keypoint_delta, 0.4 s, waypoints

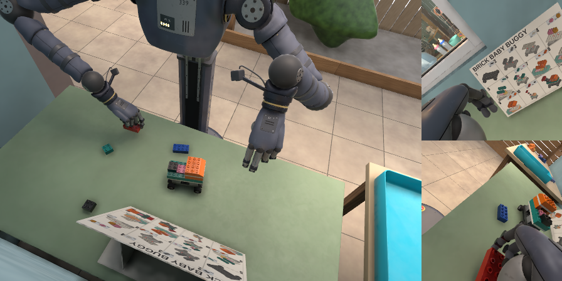R -253 819 661, 0 100 0, 95 0 -30, 38, tips 15 11 125, 15 84 125, 7 44 65, -10 41 58, -21 41 53. L 148 549 357, 0 100 0, 28 0 96, 44, tips 15 -17 124, 23 -76 125, 6 -76 125, -10 -40 66, -22 -39 60. Base. Camera 883, 6 81 59, 100 -8 0

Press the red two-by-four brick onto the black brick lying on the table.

R480498436519501507480501492t501517498i501483498m500501498r499501498l500501498 L500500500t500500500m500500500l500500499 B500500500
